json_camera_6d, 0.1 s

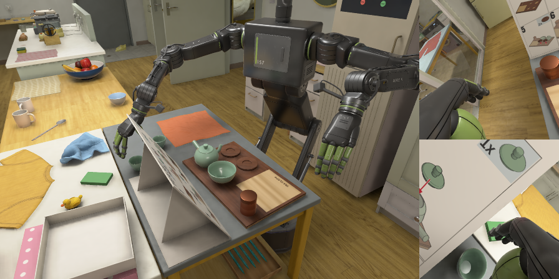R -290 37 1088, 4 85 53, -70 40 -59, 96, tips 15 -9 124, 21 101 126, 4 102 125, -13 102 122, -28 102 104. L 326 60 777, 3 85 53, 62 -43 66, 96, tips 15 12 123, 21 -104 125, 4 -106 126, -12 -107 122, -28 -104 102. Base. Camera 1444, -3 -85 -52
{"right": {"position": [-0.290, 0.037, 1.088], "rotation": [0.712, 0.346, -0.611, -0.701, 0.397, -0.592], "gripper": 0.096, "thumb": [0.015, -0.009, 0.124], "index": [0.021, 0.101, 0.126], "middle": [0.004, 0.102, 0.125], "ring": [-0.013, 0.102, 0.122], "little": [-0.028, 0.102, 0.104]}, "left": {"position": [0.326, 0.060, 0.777], "rotation": [-0.783, -0.307, 0.541, 0.621, -0.429, 0.656], "gripper": 0.096, "thumb": [0.015, 0.012, 0.123], "index": [0.021, -0.104, 0.125], "middle": [0.004, -0.106, 0.126], "ring": [-0.012, -0.107, 0.122], "little": [-0.028, -0.104, 0.102]}, "base": [0.000, 0.000, 0.000]}

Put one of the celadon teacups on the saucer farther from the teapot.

{"right": {"position": [-0.291, 0.048, 1.093], "rotation": [0.710, 0.348, -0.612, -0.703, 0.392, -0.594], "gripper": 0.096, "thumb": [0.015, -0.009, 0.124], "index": [0.021, 0.102, 0.126], "middle": [0.004, 0.103, 0.125], "ring": [-0.013, 0.103, 0.122], "little": [-0.028, 0.102, 0.103]}, "left": {"position": [0.326, 0.059, 0.777], "rotation": [-0.783, -0.307, 0.541, 0.621, -0.429, 0.656], "gripper": 0.096, "thumb": [0.015, 0.012, 0.123], "index": [0.021, -0.106, 0.125], "middle": [0.004, -0.106, 0.126], "ring": [-0.012, -0.106, 0.122], "little": [-0.028, -0.104, 0.102]}, "base": [0.000, 0.000, 0.000]}
